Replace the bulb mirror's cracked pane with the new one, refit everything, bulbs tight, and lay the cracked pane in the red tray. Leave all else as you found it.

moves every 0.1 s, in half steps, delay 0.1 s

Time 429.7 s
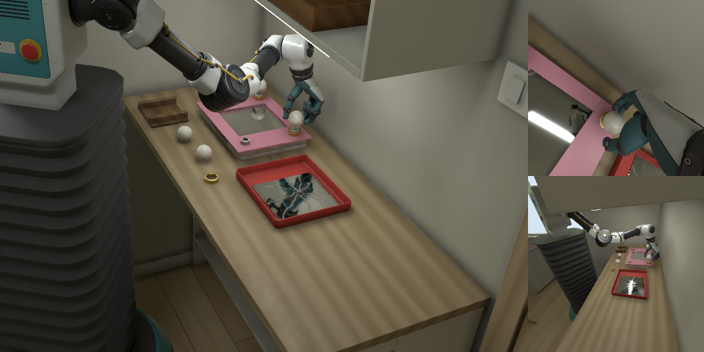C533 R536731686471593476571538559054t515512624i524582626m506581625r490540566l479539559e485676617

R494494501500380500500
R492494501500382500500
R492496499500382500500
R492496499500382500500
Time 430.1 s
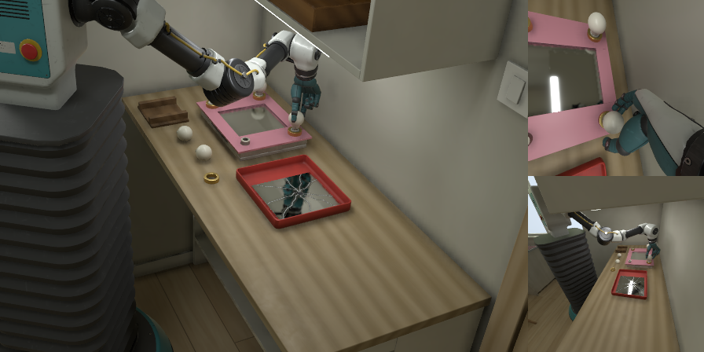C533 R536731686497592462508538592054t515512624i524582626m506581625r490540566l479539559e487673620

R492496497500382502500
R492496497502382502500
R492496495502384500500
R493496493500384500500
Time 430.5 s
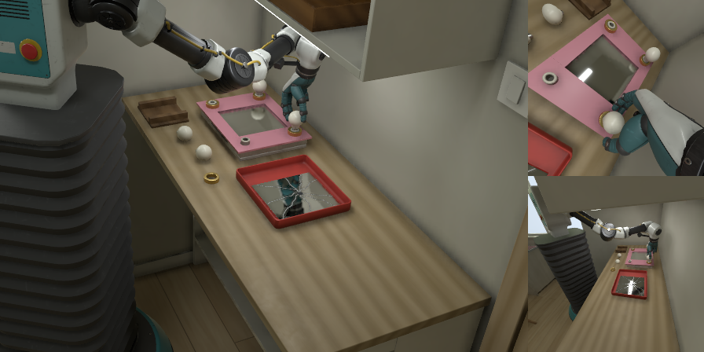C533 R536731686524593471440537571054t515512624i524582626m506581625r490540566l479539559e487669628

R493496491500380500500
R493496493500376500500
R497494492500376500500
R497494492500378500500t500505500i500495500m500496500
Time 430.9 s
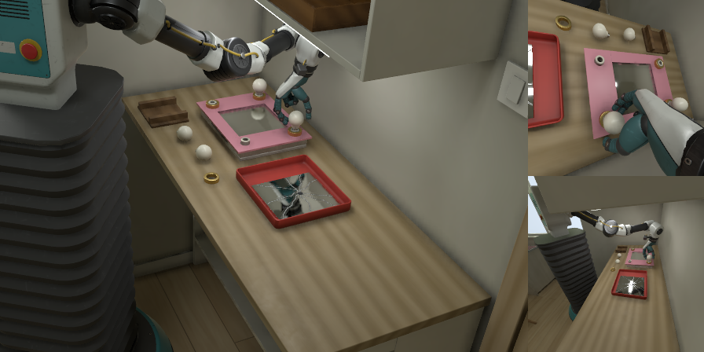C533 R536731686538593498408538506054t515512624i524582626m506581625r490540566l479539559e484666636

R497494492500416500500t500512500i500488500m500488500
R496496496500462500500t500512500i500488500
R496496498500494500500t500502500i500499500m500499500
R498494498500508500500t500506499i499498499m500498499r500500499l500500499
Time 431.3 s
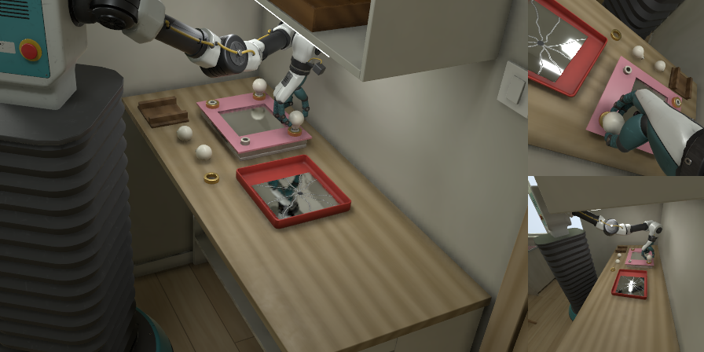C533 R536731686535593512412537471038t515521625i524574626m506574626r490540566l479539559e483666638

R500496500500546500500t501516496i499493498m500494497r500500497l500500497
R498496502500590498500t502523494i499488497m500489496
R498496504500618498500r500500497
R498496504500622498500t502516497m500489498r500500497l501501498
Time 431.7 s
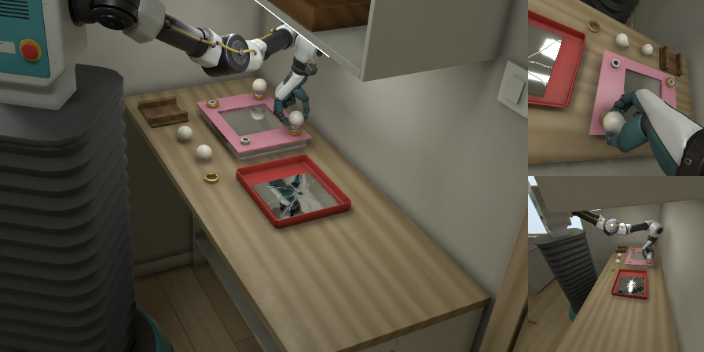C533 R536732686537593493409538516035t515523624i524573625m506574624r490540563l479539556e485666636

R500494502502620500500t502515497i498490498m500490498l501501498
R502494502502620500500t502516496i498489498r500500497l501501498
R502494500502618500500t502520495i498488498m499489497r500500497l500500498
R504496500500620500500t503522494i498487498m499488497l500500498
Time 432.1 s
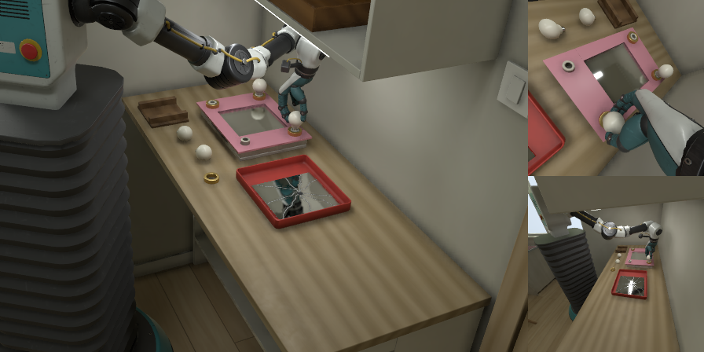C533 R536732686521593469447538576035t515523624i524573625m506573625r490540560l479540554e487670627

R504496500500620498500t503524493i498486497m500487496r500501497l500500498
R504496498500618498500m500487496l500501498
R502496496500618498500t502523494i498487497
R502496496500616500500t501516497i498490498m500491498r500501499
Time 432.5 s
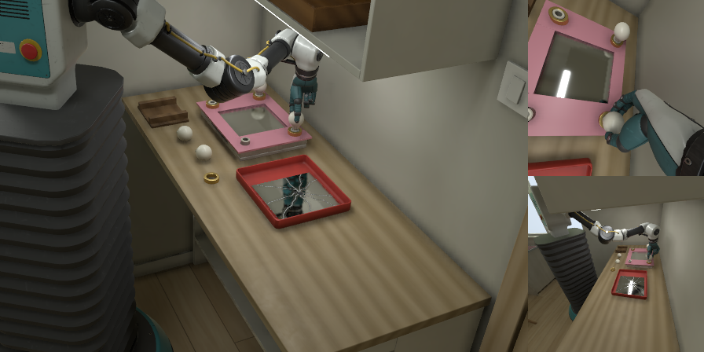C533 R536732686493593463517538591035t515523624i524573626m506573625r490541557l478541551e487674620

R503496494500618500500t502517496m500491497l500501499
R503496494500620498500t502516496r499501499
R501496492500624498500r499502499
R501496492500626498500
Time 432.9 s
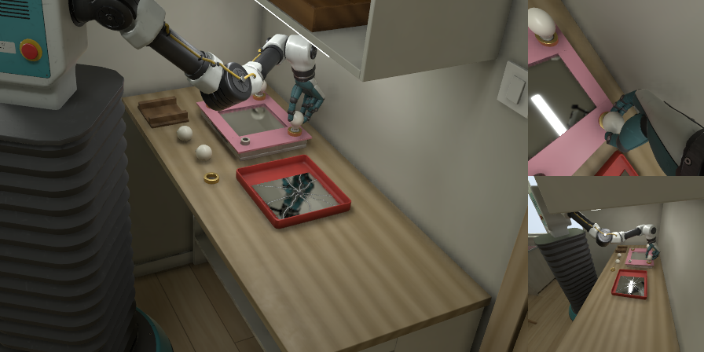C533 R536732686469593479577538551035t516523624i524573626m506573625r490542556l478542551e485677617

R499496492500626500500t501518496
R497496492500630500500t501516496
R497496492500626498500t501513497i499492498m500493498
R497494494498586498500t500505499i500497499m500497499
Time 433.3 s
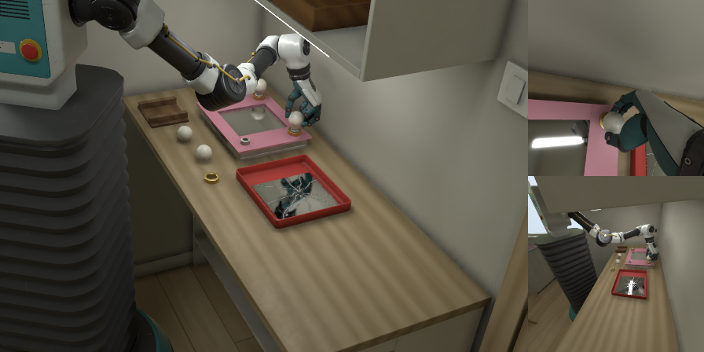C533 R536732686463593509590538477035t516522624i524573626m506573625r490543556l478542550e482678621

Rt500499500i500501500m500501500
Rt500497500i500503500m500503500
Rt500495500i499505500m500505500
Rt500491500i499508500m500509500r500499502l500499501
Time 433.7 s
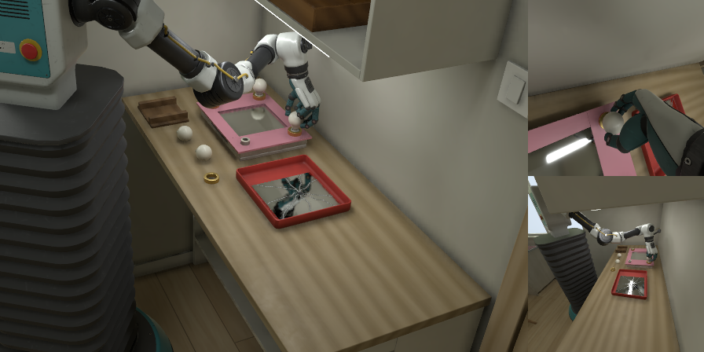C533 R536732686466593515585537462042t515519624i524576625m506576625r490543556l478542550e481678623

Rm500506500r500498506l501498505
Rt500495500i500503500m500503500r500498504l500498504
R496498500502494500500r500498507l501498506
R498498502502456500500l500500503
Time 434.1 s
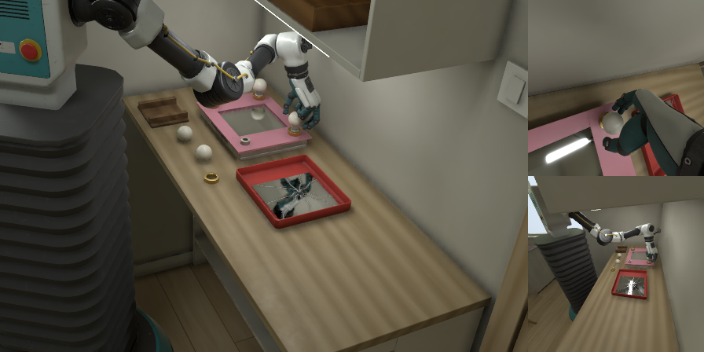C533 R536732686466593514585537463055t515512624i524582625m506582625r490541561l478540555e481678623

R498498504500412500500r500499505l500500503
R497496506500382500500l500500502
R497496506500372500500
R496496504500370500500l501500501
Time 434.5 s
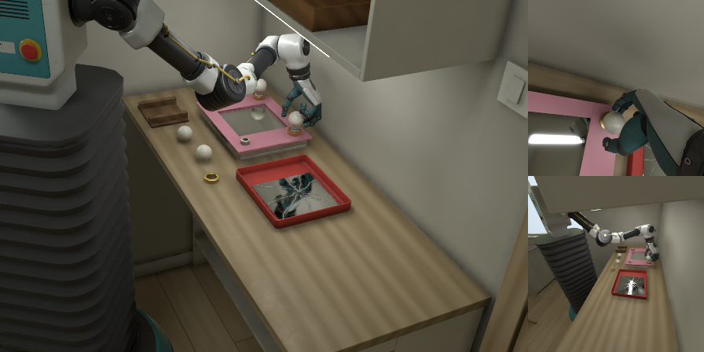C533 R536732686464593489589538525055t515512624i524582625m506582625r490540566l478539559e484678619

R494494503502374500500l501500501
R494494503502378500500
R494496501500382500500
R494496501500384500500
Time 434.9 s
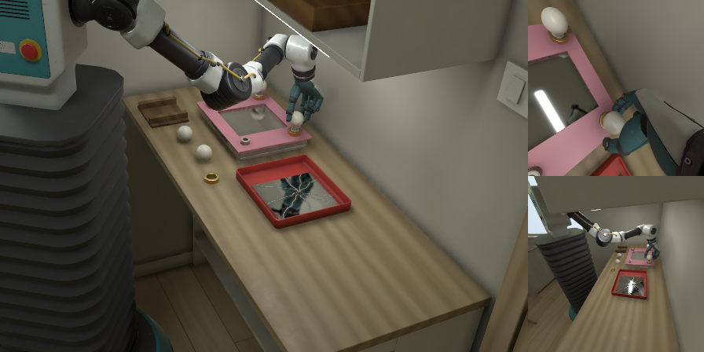C533 R536732686483593466542538583055t515512624i524582625m506582625r490540566l479539559e487675618

R492496499500384500500
R492496499502382500500
R492496497502382500500
R490496497500382500500
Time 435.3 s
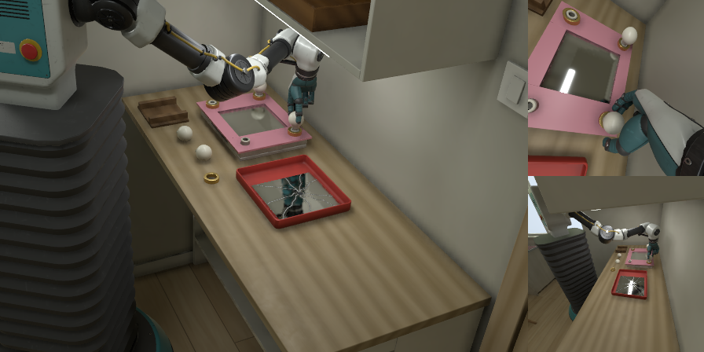C533 R536732686511593464472537588055t515512624i524582625m506582625r490540566l479539559e487671624

R492496495500382500500
R492496495500382500500
R495494491500380500500
R493494491500376500500
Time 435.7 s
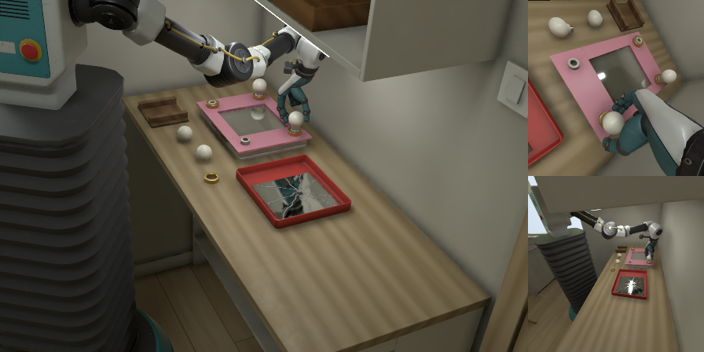C533 R536732686533593483417537542055t515512624i524582625m506582625r490540566l479539559e486667633

R497494492500376500500
R497496492500378500500t500505500i500495500m500495500
R497496494500414500500t500512500i500488500m500488500
Rt500512500i500488500m500488500
